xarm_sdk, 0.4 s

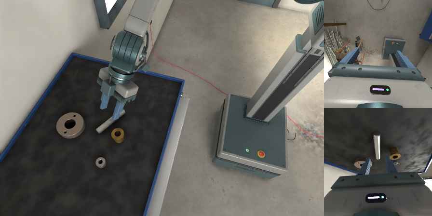R 540 -727 68, 43 -21 -88, 43 90 0, 44. L 450 377 238, 0 0 -100, 0 -100 0, 110. Camera 816 -507 635, -50 -11 -86, -27 96 4
right.set_servo_cartesian([540.4, -727.4, 67.6, -179.9, 28.8, 154.3])
right.set_gripper_position(338)
left.set_servo_cartesian([450.1, 376.6, 238.0, -179.9, 0.0, 0.0])
left.set_gripper_position(850)

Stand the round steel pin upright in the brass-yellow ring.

right.set_servo_cartesian([541.9, -728.7, 19.0, -179.9, 29.1, 154.6])
left.set_servo_cartesian([450.8, 377.4, 237.4, -180.0, -0.1, 0.0])
